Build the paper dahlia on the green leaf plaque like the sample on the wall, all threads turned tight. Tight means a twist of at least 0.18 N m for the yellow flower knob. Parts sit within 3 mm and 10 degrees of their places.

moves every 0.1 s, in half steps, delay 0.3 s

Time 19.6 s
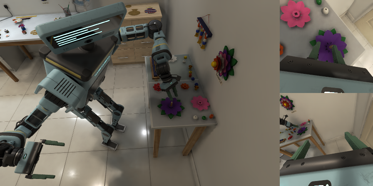C552 R412658291594534500496509400110e334688345 L555701398538583458426499432037e521633494

L593522504498488497500
L586524504498488497500
L579518501498488497500
L570516502498490497500
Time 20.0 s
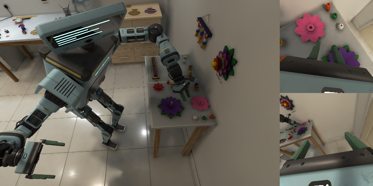C552 R412658291594535500496509400110e334688345 L576707399543581461433500425037e522638488

L559512503498492497500
L547510503498494497500
L530506502501496497500
L517504501
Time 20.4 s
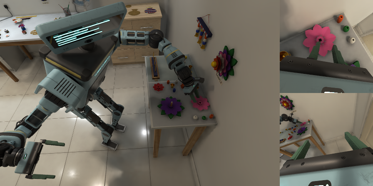C552 R412658291594535500496509400110e334688345 L591710400547580463439499421037e521644480

hold
L503502501
hold
L500500500
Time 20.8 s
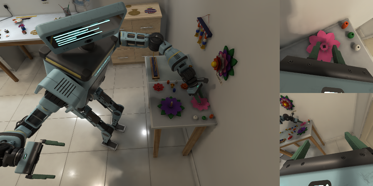C552 R412658291594535500496509400110e334688345 L596711400549580464440500420037e521645477

L500502500
L506512498500498500500
L511524495
L509528496
L506526498
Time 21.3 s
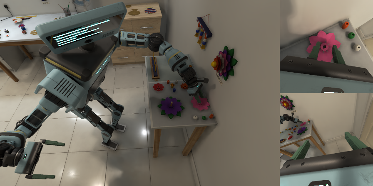C552 R412658291594534500496509400110e334688345 L596712400549579464441500419037e521646476

L503520501
L502514499
L502508499
L500508500
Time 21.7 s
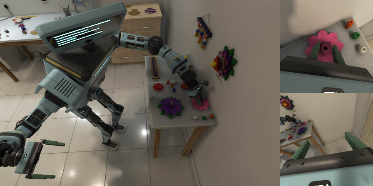C552 R412658291594535500496509400110e334688345 L598717399549580464441500419037e520650472

hold
hold
L500500500500500500490
L500500500
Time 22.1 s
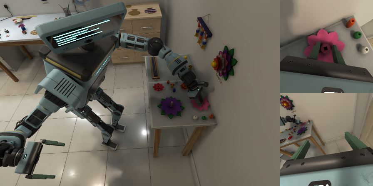C552 R412658291594535500496509400110e334688345 L598719399549579464441500419037e520651472

hold
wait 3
L500482500
L497462499
L480444499498498501500e507452526
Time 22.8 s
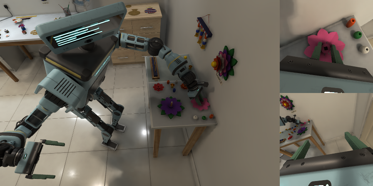C552 R412658291594535500496509400110e334688345 L598719399549579464441500419029e520651472

L456440495e508442538
L430450491500496500500
L406468487500494500500
L398472485500494500500
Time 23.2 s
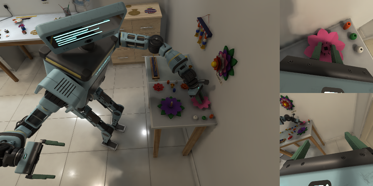C552 R412658291594534500496509400110e334688345 L595710399549579464442500419029e521642477

L399474487500494500500
L403476486500494500500
L406478487501494502500e499478506
L413484487501494502500e500480496
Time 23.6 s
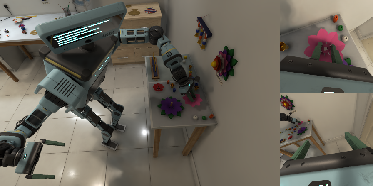C552 R412658291594534500496509400110e334688345 L576702397551579466445500417029e522635485

L423492488500494500500e500490493
L437498491e500496493
L455502493501498502500
L471504495
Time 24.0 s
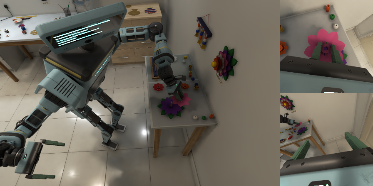C552 R412658291594534500496509400110e334688345 L556698394552579469449500414029e522631485

L481506496
L492502498
hold
hold
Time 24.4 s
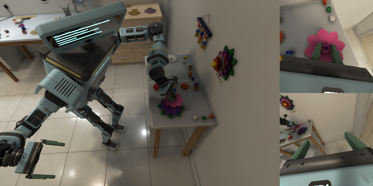C552 R412658291594535500496509400110e334688345 L547699393553580470450500413029e522631483

L501512497500498500500
L501522497499498498500
L501528497
L502528499
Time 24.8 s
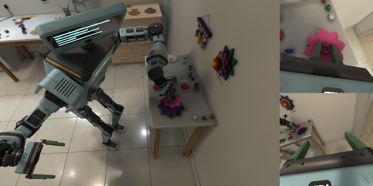C552 R412658291594535500496509400110e334688345 L547700393553580470451500413029e522632483

L500534500
L500536500e500518493
L500536500e500516493
L500530500e500516496
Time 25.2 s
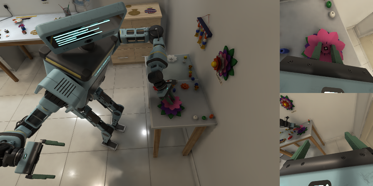C552 R412658291594535500496509400110e334688345 L547706392553579470451500413029e522637482

L498524501e500514496
L500514500
hold
hold
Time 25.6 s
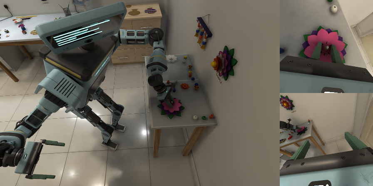C552 R412658291594535500496509400110e334688345 L547713393553579470451500413029e522640481

hold
L500500500498500501508
hold
hold
hold
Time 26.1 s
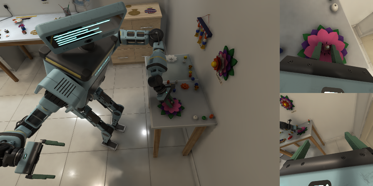C552 R412658291594535500496509400110e334688345 L547713393553579470451500413029e522640481

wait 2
L489486505
L479470511
L471454526502498499500
L469450544
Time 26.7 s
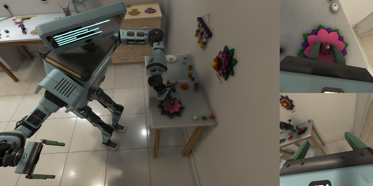C552 R412658291594535500496509400110e334688345 L547713393553579469451499413037e522640481

L483464570501496502500e493470566
L503486593499492503500e486480582
L517500603499490503500e480492591
L518504605501492502500e474498596
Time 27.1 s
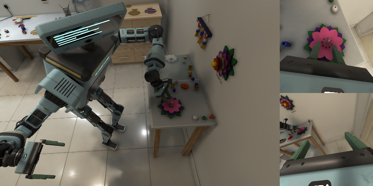C552 R412658291594534500496509400110e334688345 L541704400554579470452500413037e521634491

L519504604501492502500e468498594
L518506605501492502500e461500594
L518506605501492502500e454504591
L519504604501492502500e450500585
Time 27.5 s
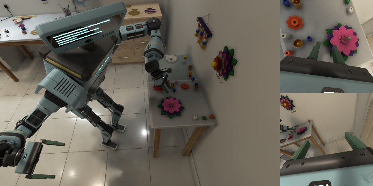C552 R412658291594534500496509400110e334688345 L544703419554580473457499410037e518633506

L519506604502492503500e444502583
L518506605501490502500e439506579
L518504602501490502500e438504573
L518506602501492502500e435510566
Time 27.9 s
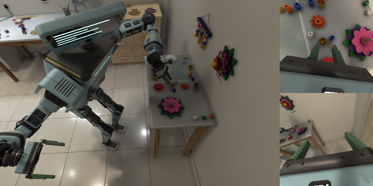C552 R412658291594535500496509400110e334688345 L549705445554581478463499407037e506633531

L519504604501492502500e434510559
L518504605501492502500e434508552
L518506605501490502500
L519506604501490502500
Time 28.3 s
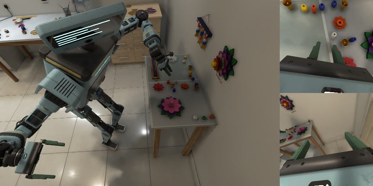C552 R412658291594534500496509400110e334688345 L553706467555582481469499405037e492635545

L519504604501492502500
L519504604501492502500
L517506601501492502500
L517508593501492502500
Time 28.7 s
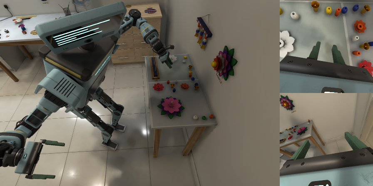C552 R412658291594534500496509400110e334688345 L557707490555583486475500403037e478638555

L515510586501492502500
L513510575501494502500
L510510560501494502500
L509510544
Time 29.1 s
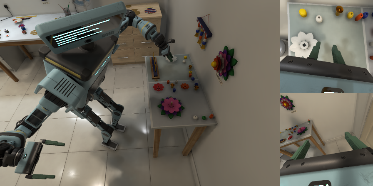C552 R412658291594534500496509400110e334688345 L561708511554583489481500402037e470640559

L507510529
L504506517500498500500
L500502507
hold
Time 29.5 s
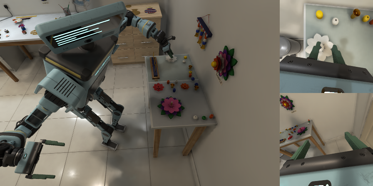C552 R412658291594535500496509400110e334688345 L563710523554584491484500401037e468640559

hold
hold
L501514502500498500500
L502528506500496500500
